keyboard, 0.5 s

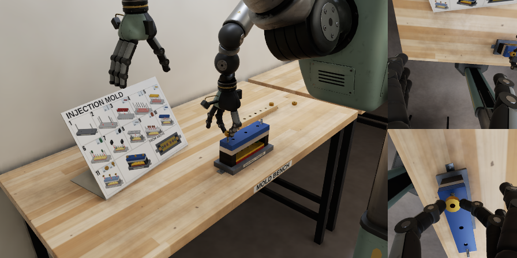R 94 504 988, 2 100 1, -57 1 82, 19, tips 0 -19 145, 23 77 145, 0 18 146, -23 77 145. L -138 243 813, 0 100 0, 73 0 69, 126, tips 0 76 145, 23 -74 147, 0 -74 147, -23 -74 147. Base. Camera 655, -2 45 89, 100 4 0

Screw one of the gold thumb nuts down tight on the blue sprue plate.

R> f11 x15
